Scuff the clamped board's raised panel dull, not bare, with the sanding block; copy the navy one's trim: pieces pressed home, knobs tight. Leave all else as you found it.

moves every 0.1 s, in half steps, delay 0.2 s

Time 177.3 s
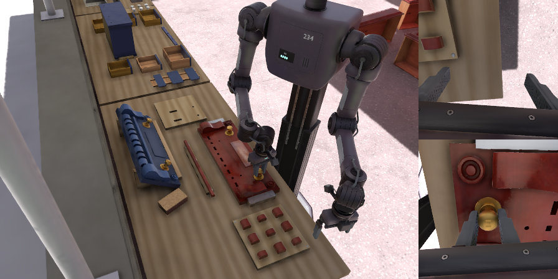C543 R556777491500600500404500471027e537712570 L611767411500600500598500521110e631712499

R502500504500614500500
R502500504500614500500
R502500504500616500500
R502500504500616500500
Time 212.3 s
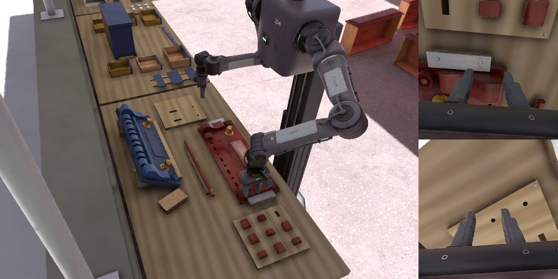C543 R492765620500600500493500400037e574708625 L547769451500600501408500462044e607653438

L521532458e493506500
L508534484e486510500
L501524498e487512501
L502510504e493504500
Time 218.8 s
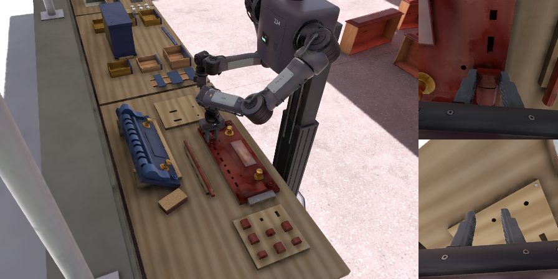C543 R492765620500600500493500400037e574708625 L504778544500600500408500462033e545685486

hold
L500510500
L500520500
L503516499
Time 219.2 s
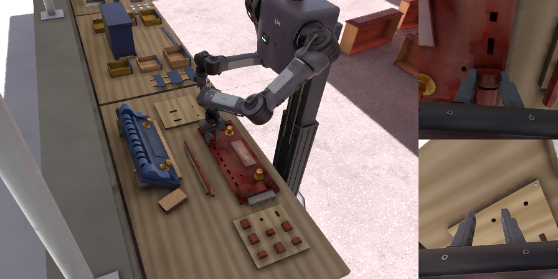C543 R492765620500600500493500400037e574708625 L505778544500600500408500462033e545685487

L503508499
hold
hold
L503506499
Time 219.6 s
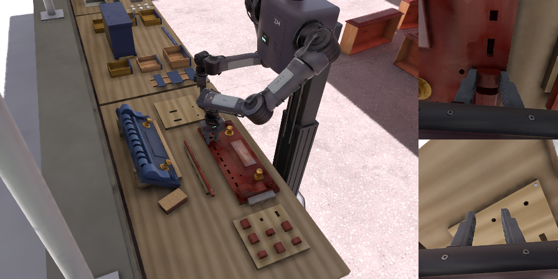C543 R492765620500600500493500400037e574708625 L505781544500600500408500462033e545686487

L503510499
L503514499
L503518499
hold
hold
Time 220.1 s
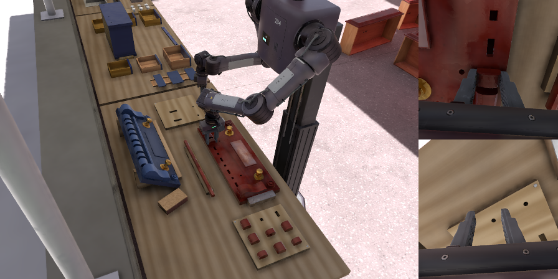C543 R493765620500600500493500400037e574708625 L505782544500600500407500462033e545686488

L503510499
L503504499
L502498501
L502494501
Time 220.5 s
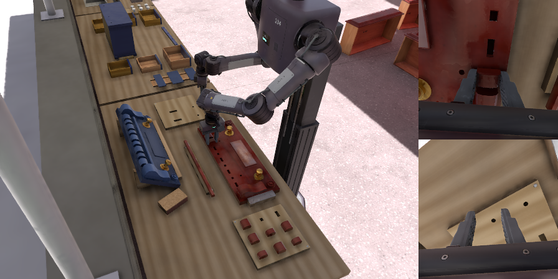C543 R492765620500600500494500400037e574709625 L505782544500600500407500462033e545686488

hold
hold
L502494501499500502511
hold
hold
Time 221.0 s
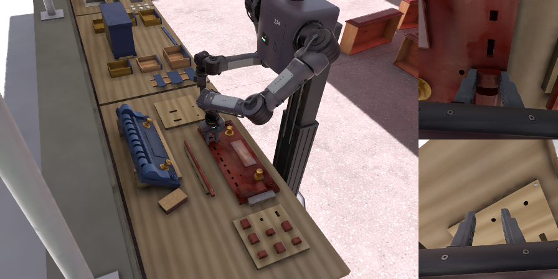C543 R492765620500600500493500400037e574709625 L505782544500600500407500462033e545686487

hold
hold
hold
L502490497
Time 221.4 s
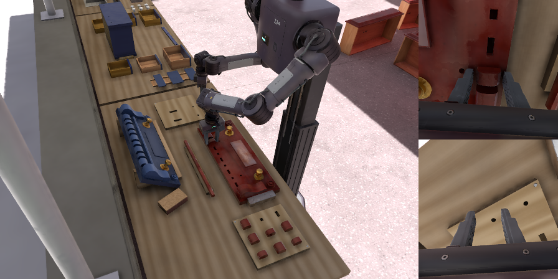C543 R492765620500600500493500400037e574708625 L504781545500600500407500462044e545686488

L503474495
L507462478
L516460451
L527470420
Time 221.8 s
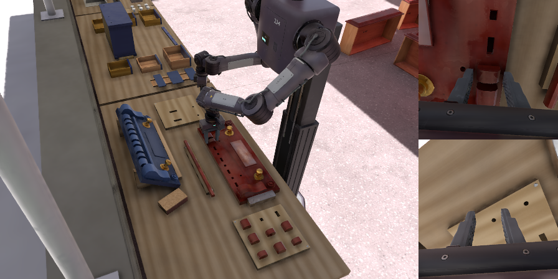C543 R492765620500600500493500400037e574708625 L505777544500600500407499462044e545684484

L534484391
L537492376
L537494373e564466411
L537496373e566462419
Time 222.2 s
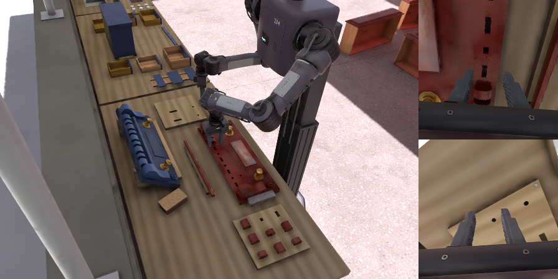C543 R492765620500600500493500400037e574708625 L510772524500600500408499462044e556680465

L537496376e571462430
L537494376
L535494375
L537496376
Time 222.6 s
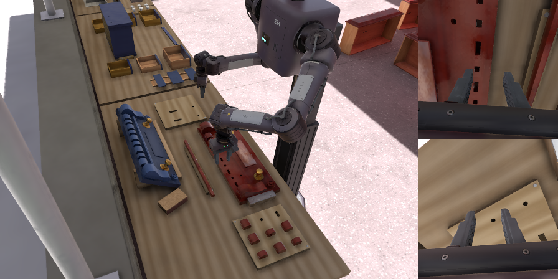C543 R492765620500600500493500400037e574708625 L518771496500600500407500462044e572671449

L537494376
L537494376
L537494376
L537494376
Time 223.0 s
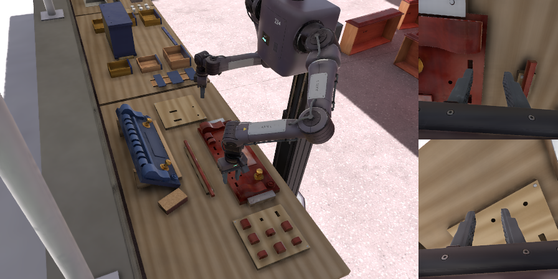C543 R492765620500600500493500400037e574708625 L526769467500600500407500462044e588663441

L534494376
L532504391e519480493
L526520418
L514532450
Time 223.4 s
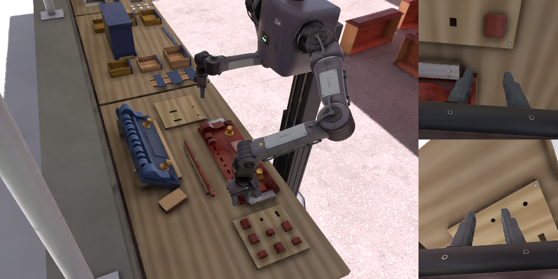C543 R492765620500600500493501400037e574708625 L534769439500600500408500462044e596657438

L508536481
L502526497
hold
L502500504
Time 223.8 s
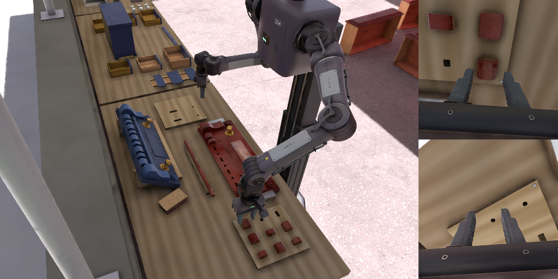C543 R492765620500600501493501400037e574708625 L537776429500600500407500462044e594660439

hold
hold
hold
hold
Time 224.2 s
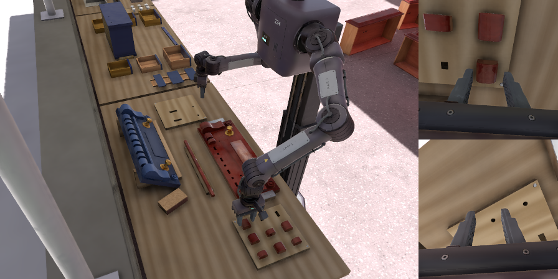C543 R492765620500600501493501400037e574708625 L537777429500600500408500462044e594660439

L499496504
L498496506
hold
hold
hold
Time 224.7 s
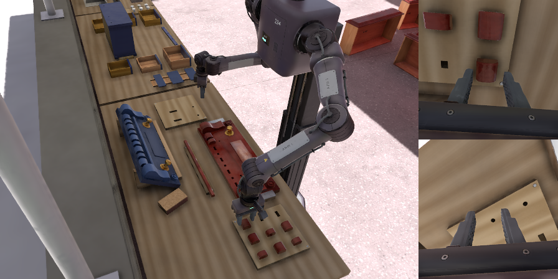C543 R492765620500600501493501400037e574708625 L537777430500600500408500462044e594660439

L505508503
L507516504
L505522503
L502522501
L501518503
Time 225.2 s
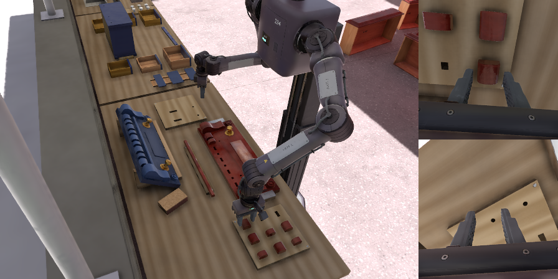C543 R492765620500600501493501400037e574708625 L537779430500600500408500462044e593662440

L501512503
hold
hold
hold
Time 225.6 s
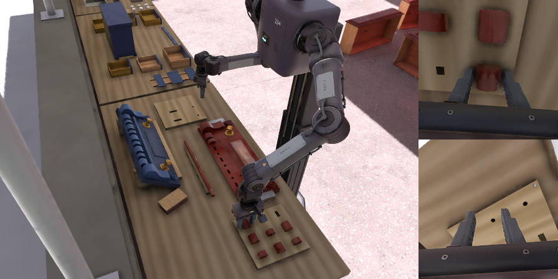C543 R492765620500600501493501400037e574708625 L537783430500600500407500462044e592663440

hold
L501498503500500500460
L501498503500500500460
L501498503500500500460
hold
L501498503500500500462
hold
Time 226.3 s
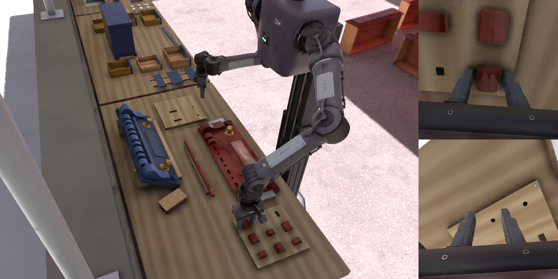C543 R492765620500600501493501400037e574708625 L537783430500600500408500462034e592663440

L501494503
L502480501
L501462503
L497442515
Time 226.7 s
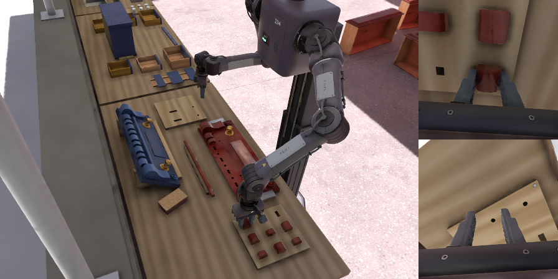C543 R492765620500600501493501400037e574708625 L537782430500600500407500462033e593662440

L495432533
L484446567
L475468599
L467484618e465512506
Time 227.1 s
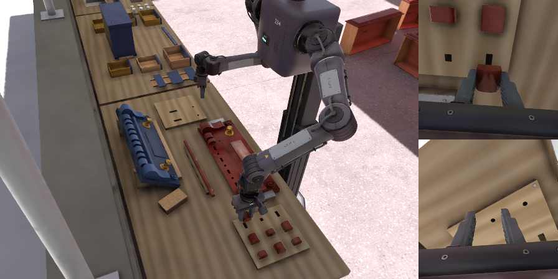C543 R492765620500600501493501400037e574708625 L536770435499600500408499462033e597657438

L467496625
L466502626
L469504626
L468502623
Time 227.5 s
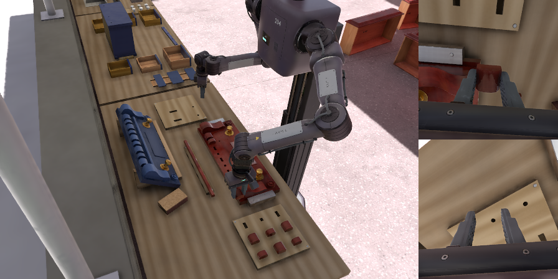C543 R492765620500600500493501400037e574708625 L529768461500600500407500462033e588662440

L467500625
L469500626e422536542
L470502624
L468502623
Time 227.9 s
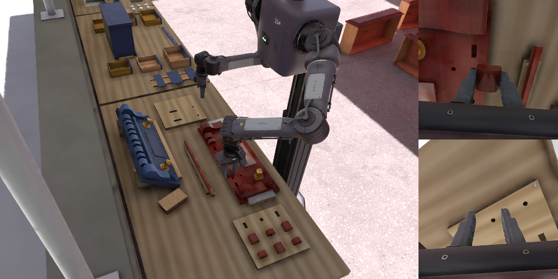C543 R492765620500600501493501400037e574708625 L521768488500600500408500462033e573671448

L467500625
L467500625
L470504617
L477518595
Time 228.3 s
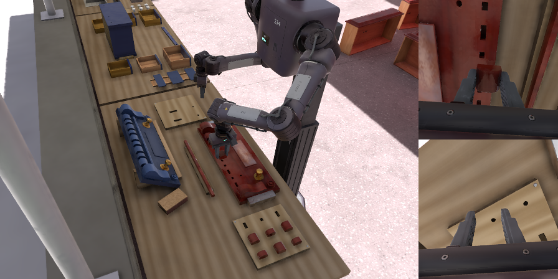C543 R492765620500600500493501400037e574709625 L513769516500600500407500462033e556679464

L486534565
L493538532
L499532509
L503518499
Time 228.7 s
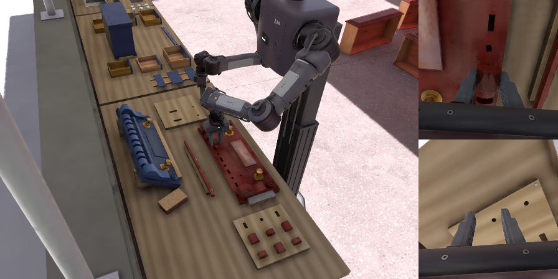C543 R492765620500600500493500400037e574709625 L508775535500600500407500462033e549684477

hold
hold
hold
hold
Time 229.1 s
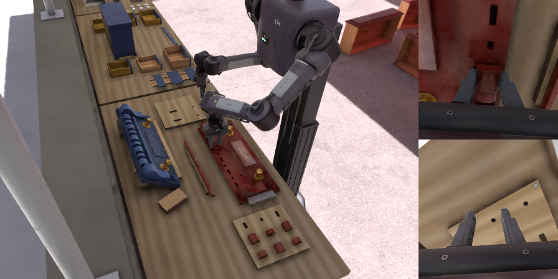C543 R492765620500600500493500400037e574709625 L508778535500600500407500462033e549685478

hold
L502500497
L503500495
hold
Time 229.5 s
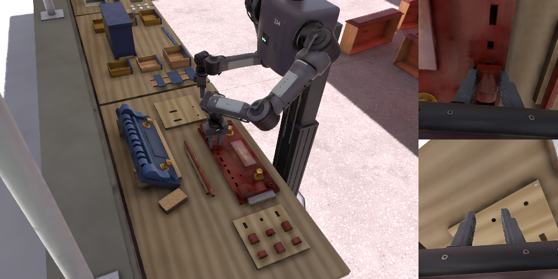C543 R492765620500600500493500400037e574709625 L508778535500600500407500462033e549685478

L503498499
hold
L503500499
L503510499
L503520499500498500500e496500507
L503516499
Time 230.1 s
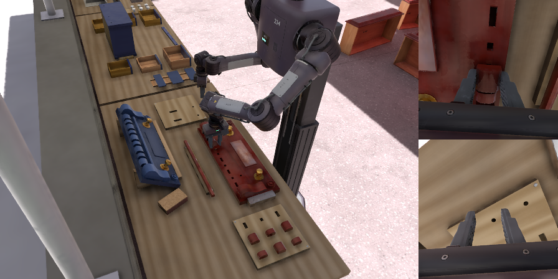C543 R492765620500600500493500400037e574709625 L508779535500600500407500462033e550685478

L501510498
hold
hold
hold
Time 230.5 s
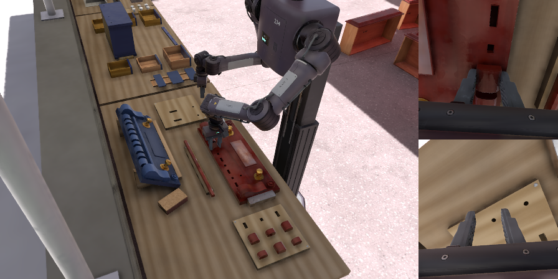C543 R492765620500600500493500400037e574709625 L508782535500600500408500461033e549685478

L503506499
L503510499
L503514499
L503516499
L501516498
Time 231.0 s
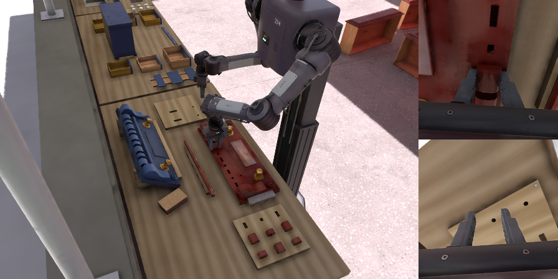C543 R492765620500600500493500400037e574708625 L508782535500600500408500461033e549685479

hold
L501510498
L501504498
L501498498
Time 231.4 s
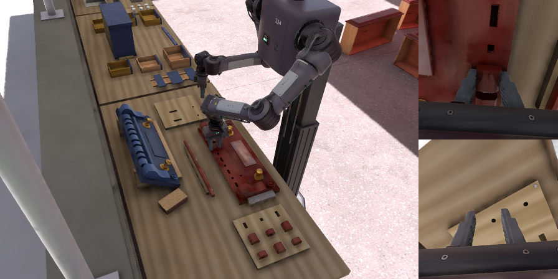C543 R493765620500600500493500400037e574709625 L508782535500600500408500461033e549685479

L501494498
hold
hold
L501494498500500500511
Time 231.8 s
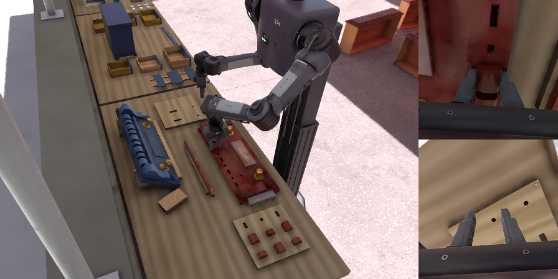C543 R492765620500600500493500400037e574709625 L508782535500600500408500461033e549685478

hold
hold
hold
hold
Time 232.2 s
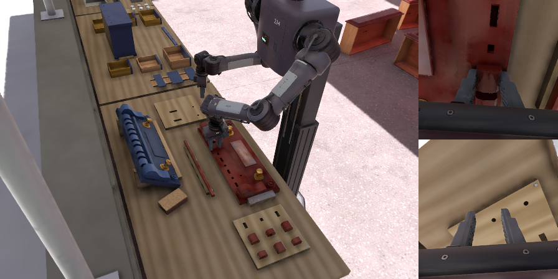C543 R492765620500600500493500400037e574708625 L508782535500600500408500461043e549685478

hold
L504490501
L503474499
L507458490
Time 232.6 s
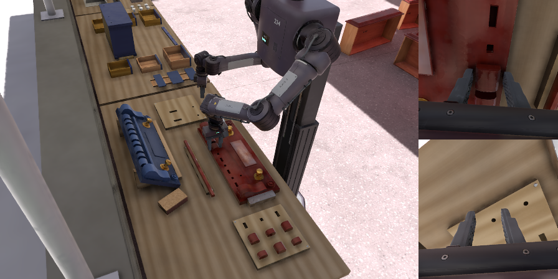C543 R492765620500600500493500400037e574709625 L508781535500600500408500461044e549685478

L515444474
L528452444
L541474410
L553490388
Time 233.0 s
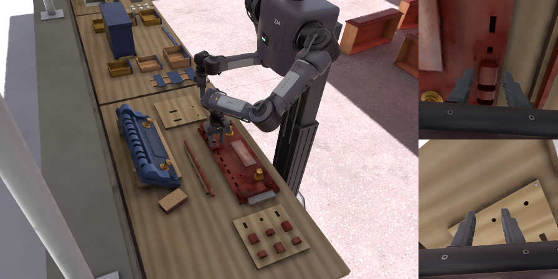C543 R492765620500600500493500400037e574709625 L511770529500600500408500461044e552681470

L556496384
L556498384e580460426
L552498386
L552498386
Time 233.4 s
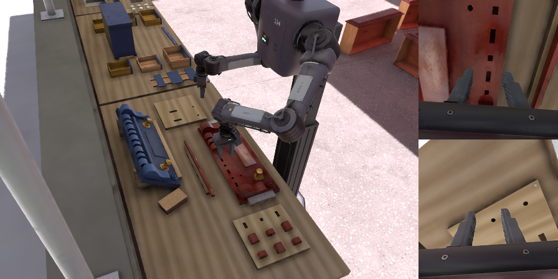C543 R492765620500600500493500400037e574708625 L523769503500600500408500461044e570674451

L555500385
L554498387
L554498387
L554498387
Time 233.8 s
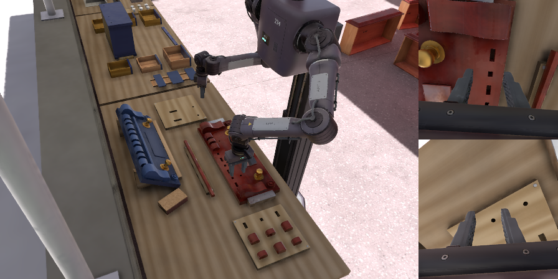C543 R492765620500600500493500400037e574708625 L535769477500600500408500461044e590664441

L552498386
L552498386
L554498387
L554498387
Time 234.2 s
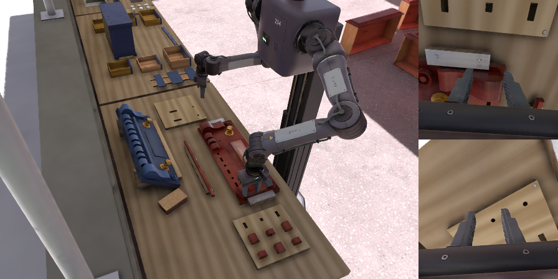C543 R492765620500600500493500400037e574708625 L546768451500600501408500461044e605655438

L552496386
L544506402
L533524428
L522534460e484510499
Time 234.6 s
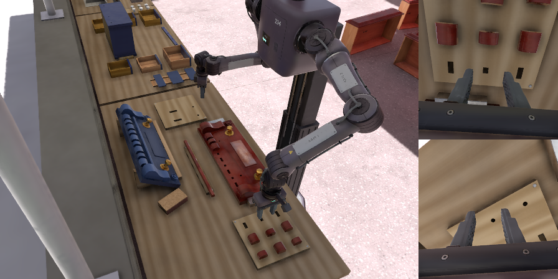C543 R492765620500600501493501400037e574708625 L557769426500600501408500461044e612650438

L510534485
L501524498
hold
L502500504
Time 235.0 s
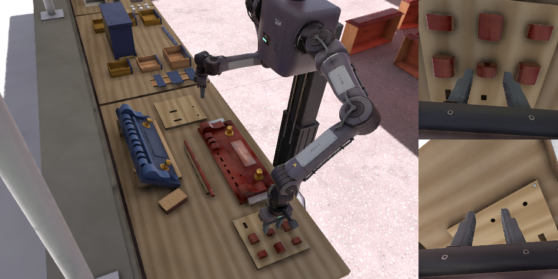C543 R492765620500600501493501400037e574709625 L560776420500600501408500461044e609652438

hold
hold
hold
hold
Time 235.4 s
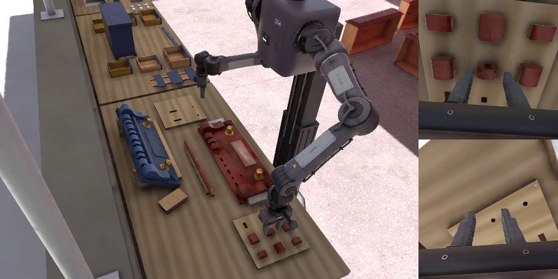C543 R492765620500600501493501400037e574709625 L560777420500600501408500461044e609652438

L499498504
L498498506
hold
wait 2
L503506502
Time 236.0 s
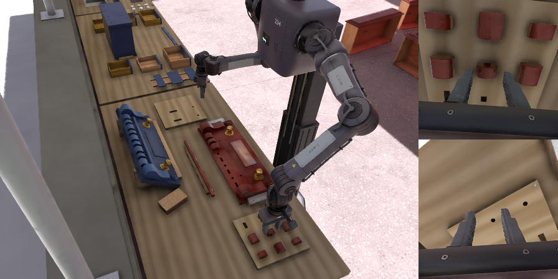C543 R492765620500600501493501400037e574709625 L560777421500600500408500461044e608653438

L505516503
L504522505
L502522504
L502518504
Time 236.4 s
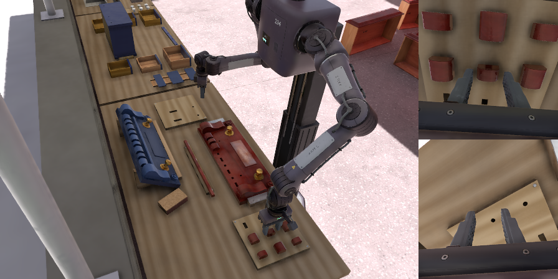C543 R492765620500600501493501400037e574709625 L560780421500600501408500461044e607654438

L502510501
L501504503
L501500503
hold
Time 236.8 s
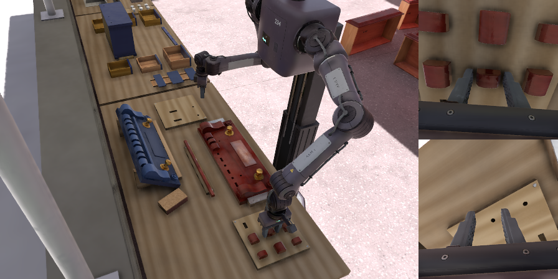C543 R492765620500600501493501400037e574709625 L560783421500600501408500461044e606656438

hold
L501498503500502500460
L501498503500502500460
L501498503500500500460
hold
